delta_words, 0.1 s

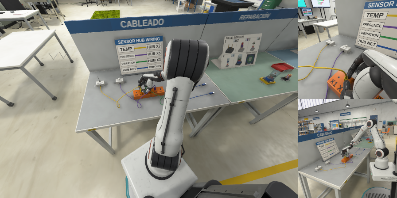R -62 607 586, -49 81 -32, -55 0 84, 0, tips 25 52 154, 26 80 156, 9 64 89, -14 61 80, -31 59 72. Base. Camera 659, 0 77 64, 100 0 0

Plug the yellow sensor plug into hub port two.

R left 1 down 5 near 3 tipaway 0 open 1t502520490i504481489m500500499r500500500l501499500
